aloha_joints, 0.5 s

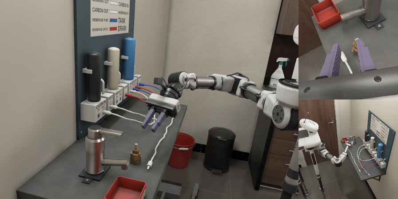R joints 73 89 -82 124 -66 45 -25, 698 92 124, 31 77 -56, 93 -37 0, 28. Torso joints 581. Camera 569 839 466, 17 -93 -31, -98 -20 7
[1.277, 1.560, -1.426, 2.165, -1.146, 0.778, -0.433, 0.26, 0.581]

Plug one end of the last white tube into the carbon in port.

[1.186, 1.387, -1.502, 2.071, -1.071, 0.951, -0.794, 0.26, 0.581]
